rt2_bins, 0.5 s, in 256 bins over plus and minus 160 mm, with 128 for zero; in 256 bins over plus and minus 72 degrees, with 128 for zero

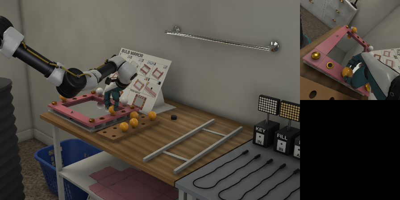R 448 -456 82, 0 0 -100, 50 87 0, 27, tips 16 25 124, 24 66 125, 5 68 126, -10 43 56, -22 42 51. Base. Camera -1273 -1165 779, 90 27 -34, 29 -96 -1

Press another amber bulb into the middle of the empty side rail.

0 128 129 129 128 128 128 181 125 96 141 131 146 134 128 145 135 128 128 128 128 128 128 128 128 128
